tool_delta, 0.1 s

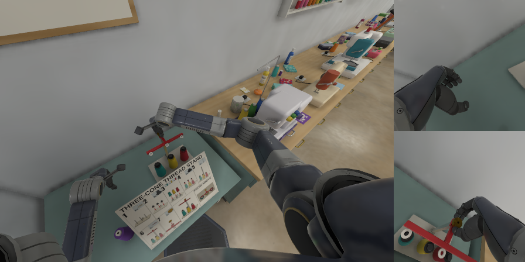R -188 528 406, 0 100 0, -62 0 78, 19, tips 14 29 125, 24 62 126, 7 64 125, -10 40 60, -21 40 54. L -400 635 198, 0 100 0, 70 0 -72, 50, tips 15 -15 124, 21 -79 126, 4 -79 125, -12 -80 122, -27 -82 109. Base. Camera 822, 0 78 62, 100 0 0

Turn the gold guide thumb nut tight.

R500500500501499546485t504515496i498492498m500493497r500501497l500500498 L500500500500500500501t500500500i500500500m500500500r500500500 B500500500
